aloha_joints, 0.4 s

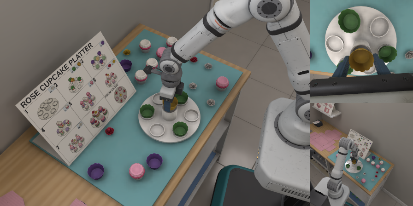R joints -3 29 117 -1 34 3, 522 18 113, 0 -1 -100, 0 -100 1, 56. Torso joints 580. Camera 325 736 1096, 20 -56 -80, -95 -32 -1
[-0.044, 0.502, 2.048, -0.015, 0.595, 0.055, 0.51, 0.580]

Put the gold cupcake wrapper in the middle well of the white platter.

[-0.045, 0.535, 2.053, -0.016, 0.557, 0.057, 0.48, 0.580]
